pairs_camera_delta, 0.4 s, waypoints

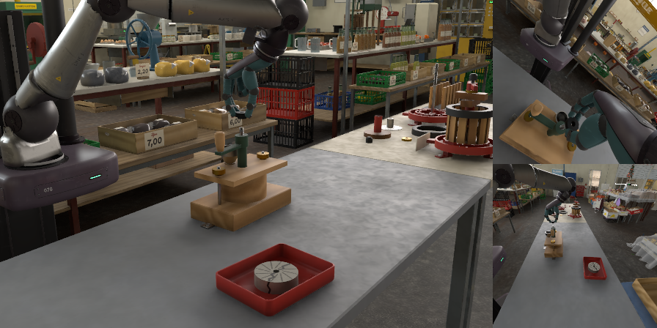R -11 -119 1138, 1 96 28, -81 -16 57, 20, tips 15 28 124, 24 62 125, 6 64 125, -10 42 56, -22 42 51. Base. Camera 446, -1 -96 -28

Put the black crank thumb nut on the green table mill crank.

position x=+0 y=+5 z=+1 rotation rx=-0.1 ry=+0.0 rz=+0.0 grip=-14 thumb thumb_x=+1 thumb_y=+18 thumb_z=-5 index index_x=-1 index_y=-8 index_z=-2 middle middle_x=+0 middle_y=-10 middle_z=-4 ring ring_x=+0 ring_y=+0 ring_z=+0 little little_x=+1 little_y=-1 little_z=+1 | base forward=+0 left=+0 turn_left=+0.0
